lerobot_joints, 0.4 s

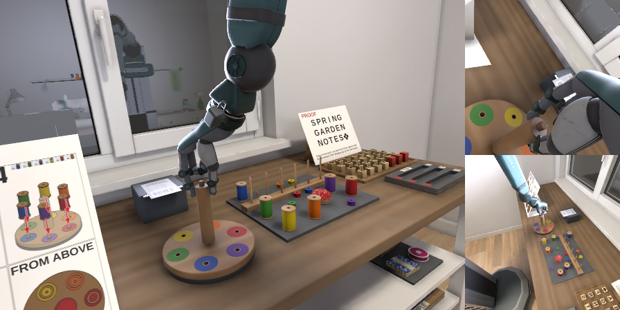R joints -28 70 96 -23 0, 555 276 136, 0 0 -100, 89 46 0, 5, tips 6 31 125, 27 59 126, 7 45 70. Torso joints 863. Base. Camera 97 427 323, 87 -42 -26, -45 -89 -9
{"j1.pos": -27.6, "j2.pos": 69.7, "j3.pos": 96.2, "j4.pos": -22.7, "j5.pos": 0.2, "grip.pos": 6, "thumb_x.pos": 5.7, "thumb_y.pos": 31.3, "thumb_z.pos": 124.7, "index_x.pos": 27.4, "index_y.pos": 58.6, "index_z.pos": 125.7, "middle_x.pos": 6.5, "middle_y.pos": 44.6, "middle_z.pos": 70.1, "t1.pos": 863.3, "forward.pos": 0.0, "left.pos": 0.0, "turn_left.pos": 0.0}

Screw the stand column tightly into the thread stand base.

{"j1.pos": -27.5, "j2.pos": 69.7, "j3.pos": 96.3, "j4.pos": -22.7, "j5.pos": 0.2, "grip.pos": 0, "thumb_x.pos": 21.1, "thumb_y.pos": 46.0, "thumb_z.pos": 118.8, "index_x.pos": 17.9, "index_y.pos": 44.9, "index_z.pos": 119.7, "middle_x.pos": 6.5, "middle_y.pos": 44.6, "middle_z.pos": 69.2, "t1.pos": 863.3, "forward.pos": -0.1, "left.pos": 0.0, "turn_left.pos": 0.0}
